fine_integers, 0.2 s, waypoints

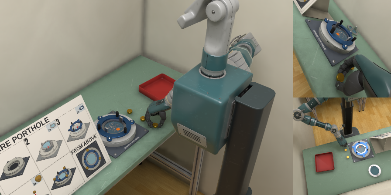R 368 -177 15, 2 -1 -100, 89 45 1, 19, tips 15 28 124, 24 63 125, 7 62 126, -10 43 56, -22 41 51. Base. Camera -365 870 1112, 48 -64 -60, -78 -62 3
36758,-17745,1546,16321,26644,37,1894,1508,2830,12434,2378,6261,12504,652,6188,12556,-1004,4309,5596,-2171,4135,5086,0,0,0

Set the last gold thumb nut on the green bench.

36774,-17752,1513,16319,26641,33,2135,1505,2706,12435,2286,6475,12497,654,6308,12561,-1016,4336,5576,-2114,4094,5153,4,4,1
